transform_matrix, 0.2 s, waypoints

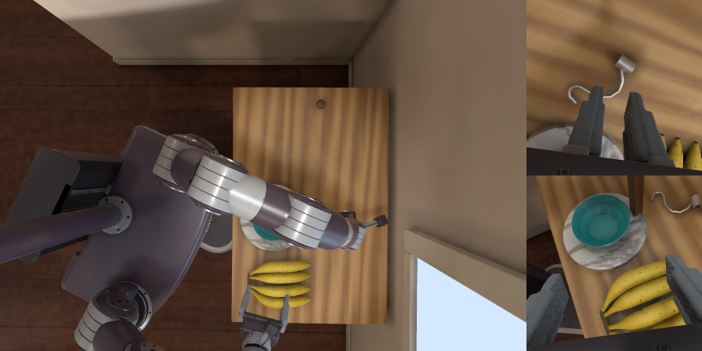R 367 -52 1032, -14 67 -73, 98 19 -1, 94. L 496 203 940, 14 1 -99, 53 -85 7, 22. Base. Camera 246 255 2172, -2 -2 -100, 90 43 -3
right matrix: -0.129 0.982 -0.139 0.367 0.722 0.189 0.666 -0.052 0.680 -0.014 -0.733 1.032; gripper: 0.094
left matrix: 0.839 0.526 0.139 0.496 0.531 -0.848 0.007 0.203 0.121 0.067 -0.990 0.940; gripper: 0.022
base: 0.000 0.000 0.000

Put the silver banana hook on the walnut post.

right matrix: -0.129 0.982 -0.140 0.367 0.721 0.189 0.666 -0.052 0.681 -0.015 -0.732 1.032
left matrix: 0.879 0.475 0.052 0.501 0.475 -0.880 -0.002 0.183 0.044 0.027 -0.999 0.893
